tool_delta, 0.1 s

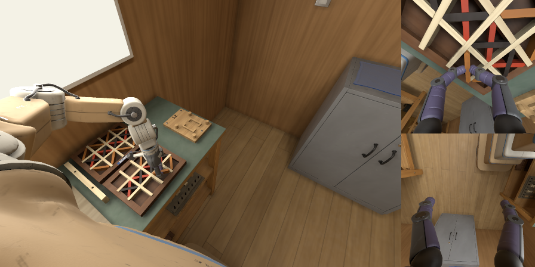R 450 348 -62, 0 100 0, -85 0 52, 126, tips 0 -74 146, 0 74 147. L -162 646 364, 8 100 -1, -20 3 98, 3, tips 0 9 145, 0 -10 146. Base. Head 31 49. Camera 691, 0 75 66, 100 0 0

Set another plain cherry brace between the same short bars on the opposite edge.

R500500500 L499500505500506500497t500472483i500541471 B500500500
